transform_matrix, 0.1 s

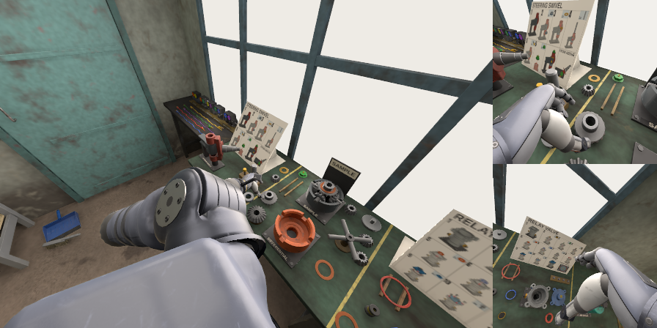R 500 -167 472, 0 0 -100, 100 0 0, 96, tips 15 -12 123, 21 106 124, 4 106 125, -13 107 122, -28 104 102. L 324 491 97, 57 -18 -80, -36 -93 -5, 47, tips 15 -4 125, 15 -89 126, 6 -44 74, -10 -40 66, -22 -39 59. Base. Head 68 43. Camera 81 77 695, 28 68 -68, 93 -38 0
right matrix: 0.001 1.000 -0.001 0.500 1.000 -0.001 0.000 -0.167 0.000 -0.001 -1.000 0.472; gripper: 0.096; thumb: 0.015 -0.012 0.123; index: 0.021 0.106 0.124; middle: 0.004 0.106 0.125; ring: -0.013 0.107 0.122; little: -0.028 0.104 0.102
left matrix: 0.740 -0.360 0.568 0.324 -0.315 -0.932 -0.179 0.491 0.594 -0.046 -0.803 0.097; gripper: 0.047; thumb: 0.015 -0.004 0.125; index: 0.015 -0.089 0.126; middle: 0.006 -0.044 0.074; ring: -0.010 -0.040 0.066; little: -0.022 -0.039 0.059
base: 0.000 0.000 0.000
head: 1.185 0.749

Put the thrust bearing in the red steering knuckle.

right matrix: 0.001 1.000 0.000 0.500 1.000 -0.001 0.000 -0.166 0.000 0.000 -1.000 0.473
left matrix: 0.747 -0.282 0.602 0.291 -0.231 -0.959 -0.162 0.515 0.624 -0.018 -0.782 0.070; index: 0.015 -0.090 0.126; middle: 0.007 -0.043 0.074; little: -0.021 -0.039 0.059
